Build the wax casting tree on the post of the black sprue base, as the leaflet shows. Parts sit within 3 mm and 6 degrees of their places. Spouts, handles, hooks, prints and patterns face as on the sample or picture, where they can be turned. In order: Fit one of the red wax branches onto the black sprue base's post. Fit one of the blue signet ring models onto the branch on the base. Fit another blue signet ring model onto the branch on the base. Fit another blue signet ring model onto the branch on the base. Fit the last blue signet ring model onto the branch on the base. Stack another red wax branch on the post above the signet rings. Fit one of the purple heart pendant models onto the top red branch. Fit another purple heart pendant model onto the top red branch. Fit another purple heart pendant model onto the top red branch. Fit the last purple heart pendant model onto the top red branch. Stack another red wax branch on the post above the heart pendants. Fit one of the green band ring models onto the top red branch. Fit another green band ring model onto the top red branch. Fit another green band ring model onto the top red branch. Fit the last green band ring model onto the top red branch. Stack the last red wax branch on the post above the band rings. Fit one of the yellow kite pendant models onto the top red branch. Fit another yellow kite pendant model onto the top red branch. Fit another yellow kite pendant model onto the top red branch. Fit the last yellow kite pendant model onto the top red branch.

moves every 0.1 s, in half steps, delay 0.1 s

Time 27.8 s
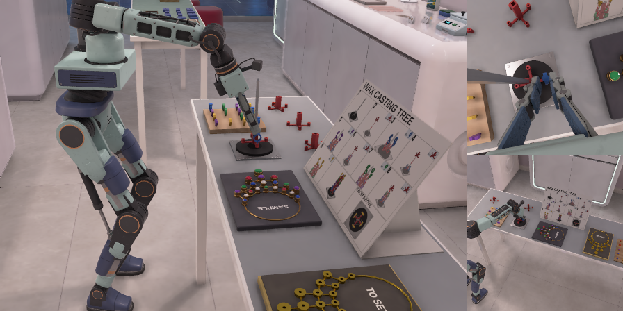C527 R519645591543590504516497401018e403572605

R463484527504526509500e481456511
R465500541505532511500e487454513
R470510549503534512500e500452517
R478514556502534513500e513452520
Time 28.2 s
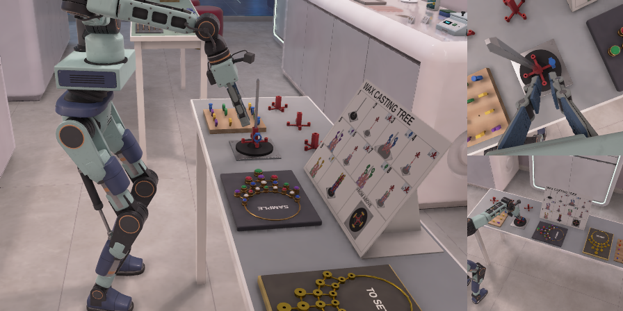C527 R512644597538592499497500400018e400564607

R485514561502534513508
R494510562502536511500
R502508564501536509500
R508506565499534510500e556464530
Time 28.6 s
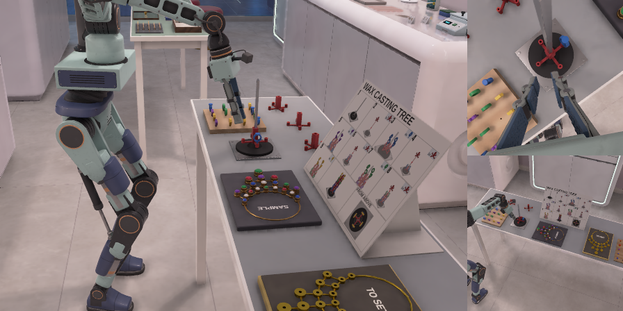C527 R510646612528595490468499405026e408551614

R513504566498534508500e562472531
R518502565497536507500e564474534
R519500564496536505500e566476537
R522500565495536503500e568480541
